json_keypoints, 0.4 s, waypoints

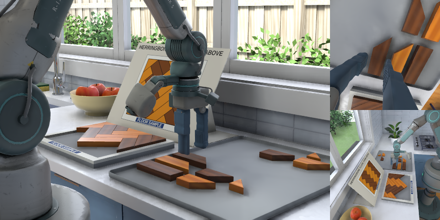R 485 152 44, -1 0 -100, -98 -22 0, 44. Base. Camera -115 -853 379, 47 86 -20, 88 -48 -1
{"arm": {"points": [485.4, 151.1, 164.3, 515.7, 158.5, 44.1, 453.7, 144.5, 44.4]}, "base": [0.0, 0.0, 0.000]}

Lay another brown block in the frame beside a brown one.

{"arm": {"points": [486.2, 151.0, 138.4, 516.2, 158.5, 18.2, 454.3, 144.0, 18.6]}, "base": [0.0, -0.2, 0.000]}
